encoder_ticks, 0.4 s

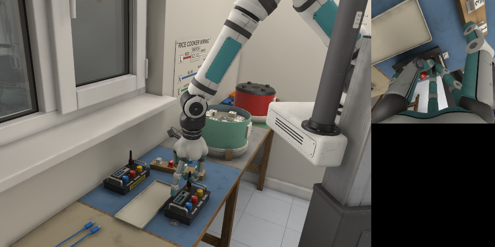R joints -82 40 114 -8 27 -158, 142 457 80, 6 -4 -100, -39 -92 1, 4, tips 0 -9 147, 89 -29 145, 6 8 148, -6 8 147, -89 -29 145. Torso joints 730. Base. Camera -634 648 579, 91 -19 -37, -18 -98 7
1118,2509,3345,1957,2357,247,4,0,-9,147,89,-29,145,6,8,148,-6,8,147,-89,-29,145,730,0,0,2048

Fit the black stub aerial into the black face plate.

1143,2502,3361,2051,2329,137,0,0,1,141,89,-29,145,0,-2,141,-2,3,143,-89,-29,145,730,0,0,2048
